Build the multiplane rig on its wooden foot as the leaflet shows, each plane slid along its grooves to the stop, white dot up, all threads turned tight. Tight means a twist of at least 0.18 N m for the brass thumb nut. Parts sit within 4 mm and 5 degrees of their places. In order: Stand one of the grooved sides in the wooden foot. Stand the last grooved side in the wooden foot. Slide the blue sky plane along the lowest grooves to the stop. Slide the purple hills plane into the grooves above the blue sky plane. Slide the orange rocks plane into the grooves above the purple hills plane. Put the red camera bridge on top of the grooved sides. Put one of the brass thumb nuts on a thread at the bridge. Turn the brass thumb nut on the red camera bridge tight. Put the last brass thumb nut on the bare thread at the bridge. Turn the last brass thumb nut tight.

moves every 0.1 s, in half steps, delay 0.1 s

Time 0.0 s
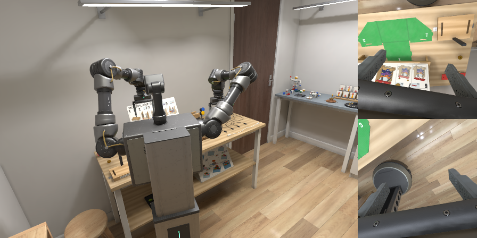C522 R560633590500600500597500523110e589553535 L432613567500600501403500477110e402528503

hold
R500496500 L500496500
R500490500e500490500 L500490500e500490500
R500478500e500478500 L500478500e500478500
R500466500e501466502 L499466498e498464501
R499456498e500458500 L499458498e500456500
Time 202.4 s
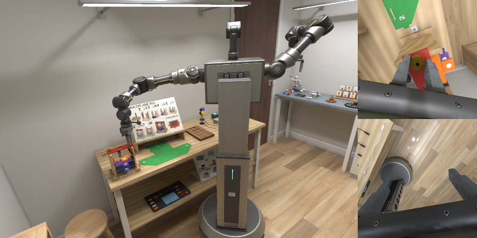C522 R716579649500600500598500480110e719498587 L402659551500600500498500400027e426570602

L500500500500370500500
L500500500498368501500
L500498500498368501500
L500498500498366501500
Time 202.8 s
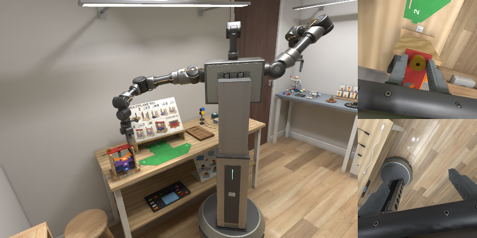C522 R716579649500600500598500480110e719498587 L402659551500600500573500432035e426570602

L500498500500366500500
L500500500500368500500
L500500500500366500500
L502500499498368501500
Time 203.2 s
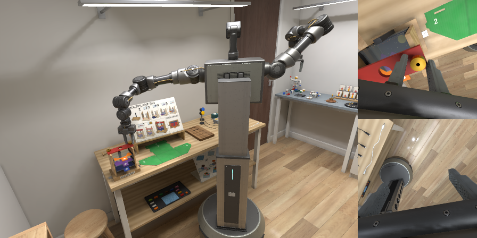C522 R716579649500600500598500480110e719498587 L402659551500600500599500516035e426569602

L500500500498368501500
L500500500498366501500
L500498500500366500500
L500500500500366500500
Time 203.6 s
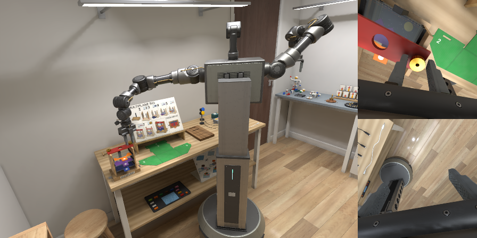C522 R716579649500600500598500480110e719498587 L402659551500600500550500587035e425568602

L499500498500366500500
L499500498498366501500
L500500500498368501500
L501500502498368501500
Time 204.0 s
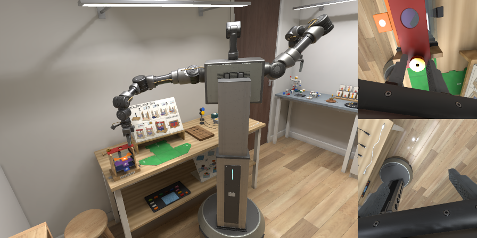C522 R716579649500600500598500480110e719498587 L402659550500600500462500593035e425568602

L500498500500368500500
L500498500500368500500
L501500498500366500500
L500500500498366499500
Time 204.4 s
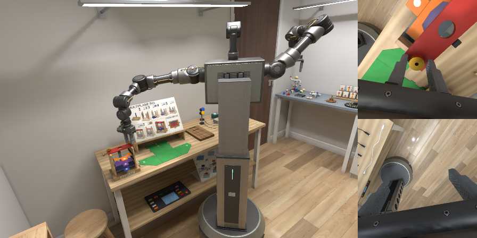C522 R716579649500600500598500480110e719498587 L402659551500600500404500530035e425567601

L500500500499366498500
L500498500498384501487
L502500499500466500500
L500500500500560500500
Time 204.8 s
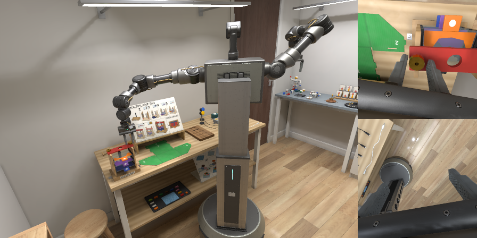C522 R716579649500600500598500480110e719498587 L402659551500600500413500451034e425567601

L500500500502618499500
L500500500502632499500
L500500500502634499494
L500500500500634500500e501508504
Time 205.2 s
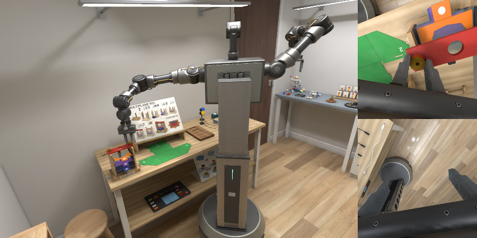C522 R716579649500600500598500480110e719498587 L402659551500600500403500522027e425567601

L500500500500632500500
L500500500502632499500
L500500500502634499500
L500500500502634499500
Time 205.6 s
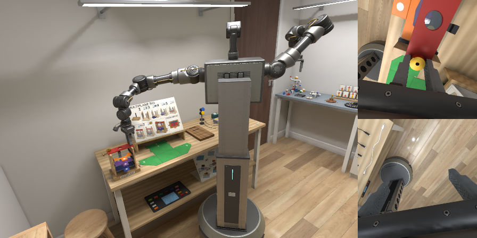C522 R716579649500600500598500480110e719498587 L402659550500600500456500590026e425569602

L500500500502634499500
L500500500502634499500
L501500502502634499500
L501500502502632499500
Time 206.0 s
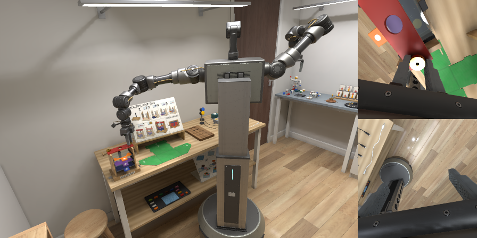C522 R716579649500600500598500480110e719498587 L402659550500600499544501590026e426569602

L501500502502632499500
L501500502502634499500
L501500502502634499500
L501502502502634499500
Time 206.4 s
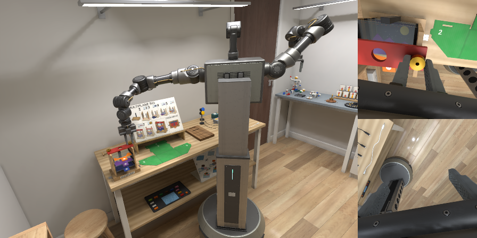C522 R716579649500600500598500480110e719498587 L402659550499600499598501522026e426569602

L501502502501632498500
L501502502501634498500
L501502502501634498500
L501502502501634498500
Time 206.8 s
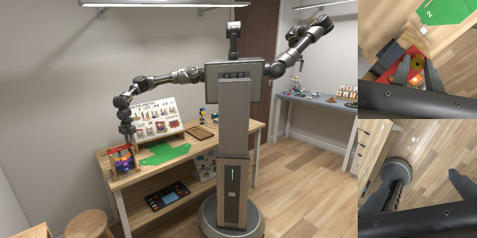C522 R716579649500600500598500480110e719498587 L402659550499600500578500438026e426569602

L500502500501634498500
L500502500502626499500
L500500500502584499500
L501500502500536500500
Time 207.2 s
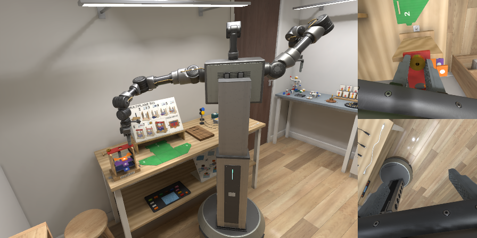C522 R716579649500600500598500480110e719498587 L402659550500600500512500401026e426570602

hold
hold
hold
L500500500500450500510
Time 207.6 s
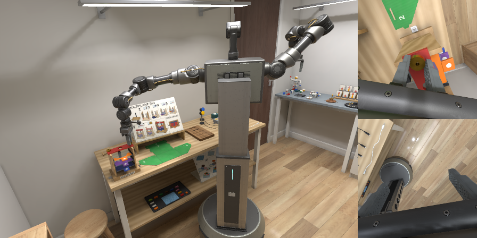C522 R716579649500600500598500480110e719498587 L402659550500600500496500400026e426570602

L500500500500400500508
L500500500500370500500
L500500500500368500500
L500500500498368501500
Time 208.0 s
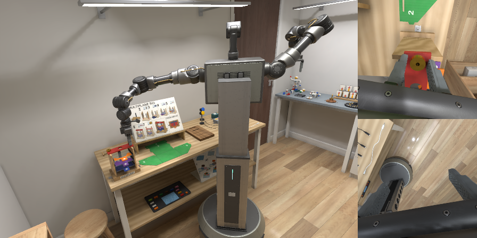C522 R716579649500600500598500480110e719498587 L402659551500600500556500417034e426570602

L500500500498366501500
L500500500498366501500
L500500500500368500500
L499500498500366500500
